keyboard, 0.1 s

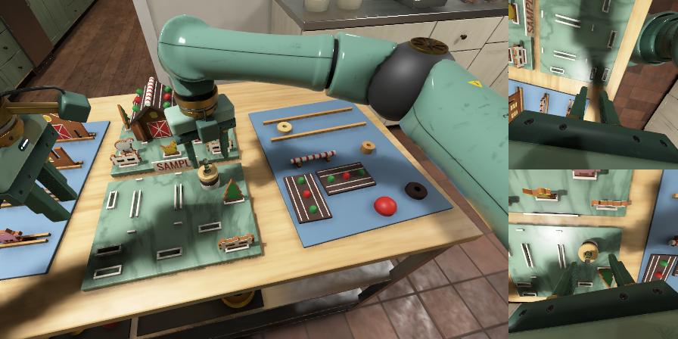R -93 346 339, 0 100 1, 89 0 45, 55. L -267 274 178, 0 100 0, 20 0 -98, 23. Base. Head -12 49. Camera 454, 0 75 66, 100 0 0

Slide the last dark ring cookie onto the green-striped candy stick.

R> d21 r11 s1
